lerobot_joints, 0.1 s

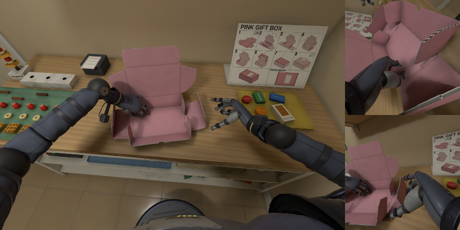R joints -23 64 -5 131 17 -19 92, 444 -219 132, 34 72 -61, 94 -25 23, 72, tips 16 -12 123, 21 105 124, 6 43 74, -12 78 122, -21 39 60. L joints 50 32 -59 85 71 -66 -55, 563 113 23, 23 14 -96, 0 99 15, 6, tips 20 -60 115, 21 -73 125, 4 -90 125, -12 -91 121, -27 -92 108. Torso joints 720. Base. Head -8 54. Camera 120 -11 602, 58 -8 -81, -14 -99 0
{"right_j1.pos": -23.3, "right_j2.pos": 63.8, "right_j3.pos": -5.5, "right_j4.pos": 130.7, "right_j5.pos": 16.8, "right_j6.pos": -18.6, "right_j7.pos": 91.9, "right_grip.pos": 75, "right_thumb_x.pos": 16.1, "right_thumb_y.pos": -12.4, "right_thumb_z.pos": 122.9, "right_index_x.pos": 21.1, "right_index_y.pos": 105.5, "right_index_z.pos": 124.3, "right_middle_x.pos": 6.2, "right_middle_y.pos": 43.5, "right_middle_z.pos": 74.1, "right_ring_x.pos": -11.7, "right_ring_y.pos": 78.2, "right_ring_z.pos": 121.9, "right_little_x.pos": -21.4, "right_little_y.pos": 39.0, "right_little_z.pos": 60.1, "left_j1.pos": 49.6, "left_j2.pos": 32.2, "left_j3.pos": -58.5, "left_j4.pos": 85.4, "left_j5.pos": 71.1, "left_j6.pos": -66.3, "left_j7.pos": -55.5, "left_grip.pos": 6, "left_thumb_x.pos": 20.2, "left_thumb_y.pos": -60.3, "left_thumb_z.pos": 114.9, "left_index_x.pos": 20.5, "left_index_y.pos": -72.8, "left_index_z.pos": 125.1, "left_middle_x.pos": 4.1, "left_middle_y.pos": -89.9, "left_middle_z.pos": 125.3, "left_ring_x.pos": -12.3, "left_ring_y.pos": -90.8, "left_ring_z.pos": 121.4, "left_little_x.pos": -27.4, "left_little_y.pos": -91.9, "left_little_z.pos": 108.2, "t1.pos": 719.6, "forward.pos": 0.0, "left.pos": 0.0, "turn_left.pos": 0.0, "pan.pos": -8.0, "tilt.pos": 54.1}

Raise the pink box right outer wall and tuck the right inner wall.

{"right_j1.pos": -31.3, "right_j2.pos": 60.2, "right_j3.pos": 0.6, "right_j4.pos": 128.9, "right_j5.pos": 16.4, "right_j6.pos": -13.1, "right_j7.pos": 93.6, "right_grip.pos": 75, "right_thumb_x.pos": 15.5, "right_thumb_y.pos": -12.7, "right_thumb_z.pos": 123.3, "right_index_x.pos": 20.3, "right_index_y.pos": 105.4, "right_index_z.pos": 124.7, "right_middle_x.pos": 6.2, "right_middle_y.pos": 43.2, "right_middle_z.pos": 74.5, "right_ring_x.pos": -12.0, "right_ring_y.pos": 78.8, "right_ring_z.pos": 121.5, "right_little_x.pos": -21.3, "right_little_y.pos": 39.0, "right_little_z.pos": 60.1, "left_j1.pos": 49.4, "left_j2.pos": 31.5, "left_j3.pos": -59.7, "left_j4.pos": 84.1, "left_j5.pos": 70.2, "left_j6.pos": -66.8, "left_j7.pos": -55.8, "left_grip.pos": 0, "left_thumb_x.pos": 19.5, "left_thumb_y.pos": -77.9, "left_thumb_z.pos": 101.0, "left_index_x.pos": 21.9, "left_index_y.pos": -54.6, "left_index_z.pos": 121.2, "left_middle_x.pos": 4.1, "left_middle_y.pos": -90.1, "left_middle_z.pos": 125.3, "left_ring_x.pos": -12.4, "left_ring_y.pos": -91.3, "left_ring_z.pos": 121.5, "left_little_x.pos": -27.2, "left_little_y.pos": -92.1, "left_little_z.pos": 108.5, "t1.pos": 718.9, "forward.pos": -0.1, "left.pos": 0.0, "turn_left.pos": 0.0, "pan.pos": -8.1, "tilt.pos": 54.1}
